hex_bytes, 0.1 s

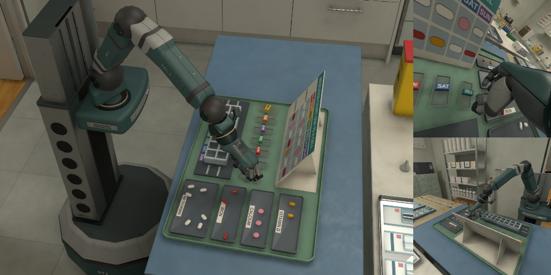R 79 1238 1087, 4 100 3, 67 0 -74, 13, tips 17 27 107, 18 67 108, 6 44 74. Base. Camera 1275, -2 70 71, 100 3 0

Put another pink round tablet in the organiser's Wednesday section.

7988CA8077FE804829DC7800800800800800800800800800800800800
